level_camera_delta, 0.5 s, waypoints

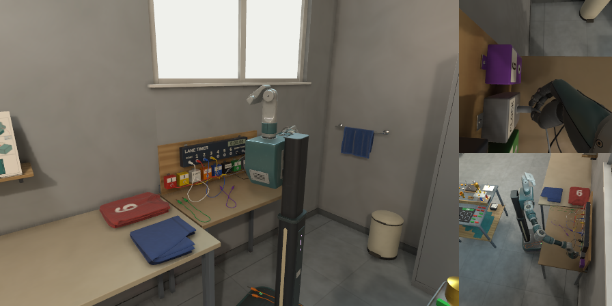R 166 680 2076, -72 67 17, 69 68 25, 3, tips 10 38 123, 24 58 125, 6 55 125, -10 41 62, -21 40 56. Base. Camera 1556, 0 26 96, 100 0 0

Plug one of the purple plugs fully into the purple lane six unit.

R507494498500500500527t505486501i499511500m500514501r499500502l500500503 B500500500
